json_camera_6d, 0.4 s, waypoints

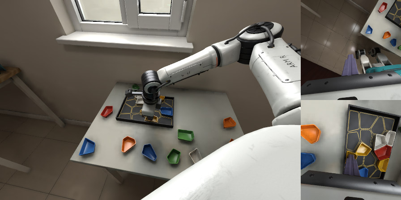R 0 92 590, -1 58 81, 20 -79 57, 0. L -382 132 146, 0 70 72, 88 -34 32, 0. Base. Head -28 46. Camera 518, 0 -70 -72
{"right": {"position": [0.000, 0.092, 0.590], "rotation": [-0.980, -0.170, 0.109, 0.201, -0.794, 0.574], "gripper": 0.000}, "left": {"position": [-0.382, 0.132, 0.146], "rotation": [-0.468, -0.635, 0.615, 0.884, -0.338, 0.324], "gripper": 0.000}, "base": [0.000, 0.000, 0.000], "head": [-0.486, 0.801]}

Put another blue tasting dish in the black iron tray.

{"right": {"position": [0.000, 0.080, 0.580], "rotation": [-0.979, -0.155, 0.134, 0.205, -0.733, 0.648], "gripper": 0.001}, "left": {"position": [-0.382, 0.132, 0.146], "rotation": [-0.468, -0.635, 0.615, 0.884, -0.338, 0.324], "gripper": 0.000}, "base": [0.000, 0.000, 0.000], "head": [-0.486, 0.801]}
